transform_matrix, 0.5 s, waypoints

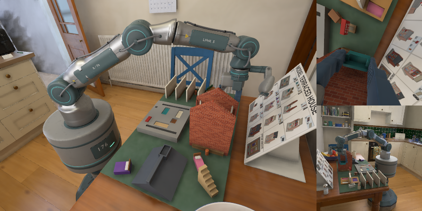R 667 348 896, 3 -12 -99, 98 22 0, 59. Base. Camera 774 -278 1341, -52 63 -57, 81 58 -9
matrix: -0.215 0.976 0.025 0.667 0.969 0.216 -0.122 0.348 -0.124 -0.002 -0.992 0.896; gripper: 0.059
base: 0.000 0.000 0.000

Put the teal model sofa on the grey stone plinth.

matrix: -0.503 0.862 0.055 0.584 0.856 0.506 -0.105 0.344 -0.118 -0.006 -0.993 0.943; gripper: 0.050
